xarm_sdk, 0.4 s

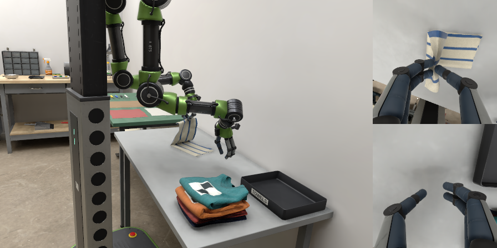R 399 -338 907, 17 1 -98, -3 -100 -1, 32, tips 0 -25 145, 12 24 146, -12 24 146. L 463 61 969, -2 11 -99, 13 -98 -11, 0, tips 0 8 143, 12 -9 145, -12 -9 145. Base. Camera -446 -1229 1372, 55 79 -27, 83 -56 5
right.set_servo_cartesian([398.6, -338.0, 906.6, -179.1, -10.1, -1.8])
right.set_gripper_position(214)
right.move_thumb(0.0, -24.9, 145.1)
right.move_index(11.5, 24.0, 146.3)
right.move_middle(-11.5, 24.0, 146.5)
left.set_servo_cartesian([462.6, 60.7, 968.5, -173.7, 0.1, 7.8])
left.set_gripper_position(2)
left.move_thumb(0.0, 8.0, 142.6)
left.move_index(11.5, -9.4, 144.9)
left.move_middle(-11.5, -9.4, 144.6)
base.move(0.0, 0.0, 0.0)

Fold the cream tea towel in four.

right.set_servo_cartesian([398.0, -333.1, 908.5, -179.6, -10.1, -1.8])
right.set_gripper_position(215)
right.move_thumb(0.0, -24.3, 145.2)
right.move_index(11.5, 23.4, 146.3)
right.move_middle(-11.5, 23.6, 146.5)
left.set_servo_cartesian([462.3, 65.8, 968.5, -174.1, 0.0, 7.7])
left.set_gripper_position(0)
left.move_thumb(0.0, 2.9, 139.9)
left.move_index(11.5, -3.5, 142.6)
left.move_middle(-11.5, -4.9, 142.9)
base.move(-0.5, 3.0, 0.0)
